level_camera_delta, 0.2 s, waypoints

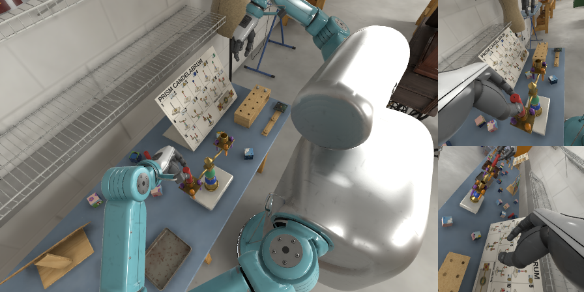R 74 512 761, 0 100 1, -78 1 -63, 17, tips 15 25 124, 16 69 125, 7 44 74. L -112 557 294, 41 91 7, 20 -2 -98, 7, tips 16 -31 124, 17 -59 126, 6 -45 62. Base. Camera 875, -2 83 56, 100 3 0

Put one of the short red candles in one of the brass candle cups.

R500500500500500500501t500501500i500500500m500500500 L500509500500500500493t502485495i501514495m500501501 B500500500
